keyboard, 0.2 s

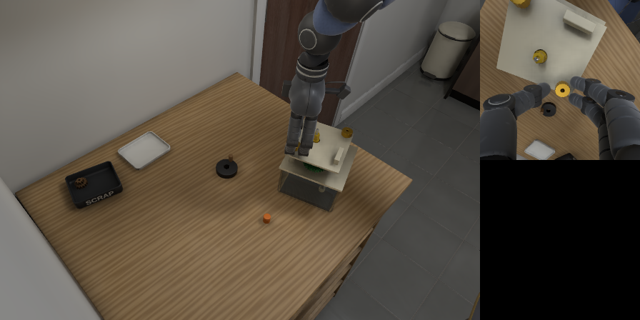R 147 576 587, -1 100 0, -11 0 -99, 30, tips 0 -27 177, 15 26 178, -15 26 178. Base. Camera 754, 2 74 67, 100 -3 0

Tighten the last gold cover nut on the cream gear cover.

> a2 r1 q20
